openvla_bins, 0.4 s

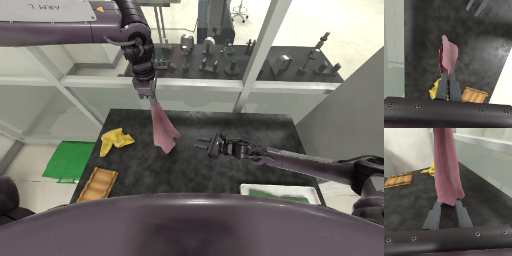R 29 72 712, -86 -10 50, 37 -79 49, 28. L -149 -103 567, 0 53 85, 4 85 -53, 2. Base. Head 0 58. Camera 1622, 0 -53 -85

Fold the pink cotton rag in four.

128 128 128 128 128 128 65 128 128 126 128 139 147 3 128 128 128 128 128
